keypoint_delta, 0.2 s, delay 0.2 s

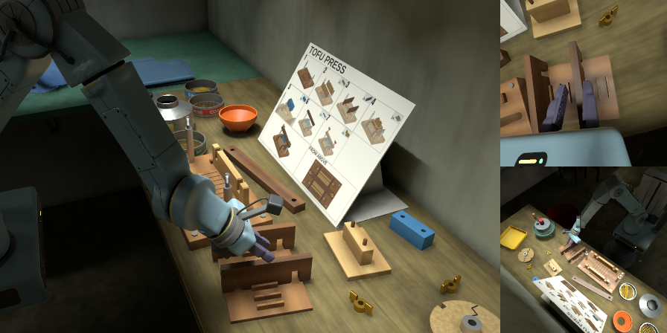R 27 571 610, 67 73 15, 21 1 -98, 24. Camera 669, 0 54 84, 100 0 0

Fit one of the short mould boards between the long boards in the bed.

R505532506500500497500499497
